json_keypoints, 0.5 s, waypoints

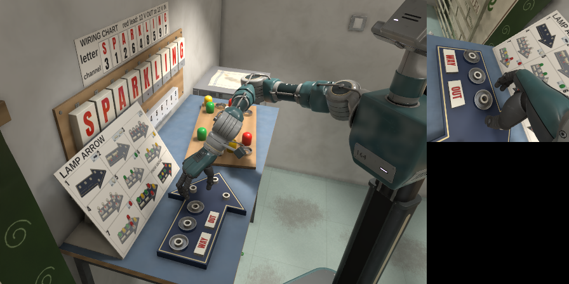R 524 -236 89, 2 1 -100, 100 8 2, 64, tips 15 7 124, 24 86 126, 6 87 126, -10 41 61, -21 39 56. Base. Camera 810 443 758, -37 -75 -55, -90 43 3
{"arm": {"points": [522.2, -237.2, 208.6, 482.3, -239.1, 87.8, 566.2, -232.2, 89.3], "thumb": [14.8, 7.1, 124.4], "index": [24.1, 86.0, 125.7], "middle": [6.3, 86.5, 125.9], "ring": [-9.9, 41.0, 61.1], "little": [-21.4, 39.5, 56.4]}, "base": [0.0, 0.0, 0.000]}

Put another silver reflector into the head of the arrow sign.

{"arm": {"points": [389.1, -376.5, 224.3, 348.6, -383.4, 103.7, 432.5, -366.9, 104.9], "thumb": [15.2, 6.3, 124.4], "middle": [6.2, 86.6, 125.9], "ring": [-9.9, 40.8, 65.3], "little": [-21.5, 38.7, 59.5]}}
